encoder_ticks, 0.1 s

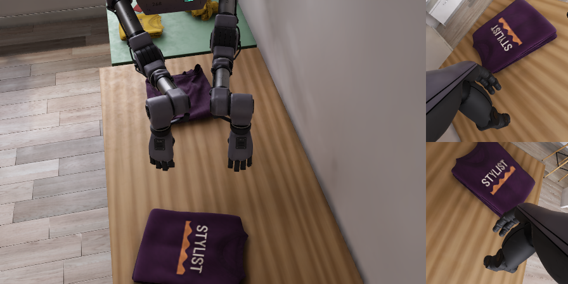R joints 57 -17 48 -11 -100 25, 637 -100 199, -49 14 -86, 84 -20 -51, 50, tips 15 14 124, 23 79 126, 5 79 126, -14 80 122, -35 80 109. L joints 69 -14 25 -4 -83 0, 686 107 201, -42 8 -91, -88 21 42, 49, tips 15 -15 124, 23 -79 125, 5 -79 125, -14 -79 121, -35 -80 110. Torso joints 496. Base. Camera 1621 -136 1370, -65 12 -75, 19 98 0
2691,1858,2598,1918,913,2332,50,15,14,124,23,79,126,5,79,126,-14,80,122,-35,80,109,2833,1886,2333,1999,1107,2049,49,15,-15,124,23,-79,125,5,-79,125,-14,-79,121,-35,-80,110,496,0,0,2048

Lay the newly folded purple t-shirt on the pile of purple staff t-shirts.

2695,1858,2602,1918,906,2332,50,15,14,124,23,80,126,5,79,126,-13,79,122,-35,80,109,2834,1886,2342,1999,1097,2048,49,15,-14,124,23,-79,125,5,-79,125,-13,-80,121,-35,-80,110,471,0,0,2048
